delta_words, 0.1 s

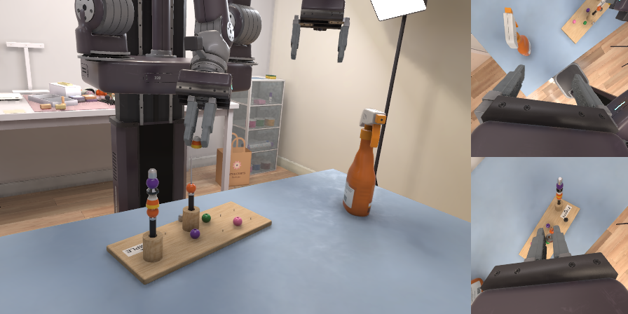R -57 156 600, -7 79 -62, -100 -2 8, 18. L 187 6 846, -8 92 -39, -98 0 21, 94. Base. Camera 330, 2 30 95, 100 -6 0

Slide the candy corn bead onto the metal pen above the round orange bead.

R left 2 near 4 tipaway 0 close 3 L right 0 tipaway 0
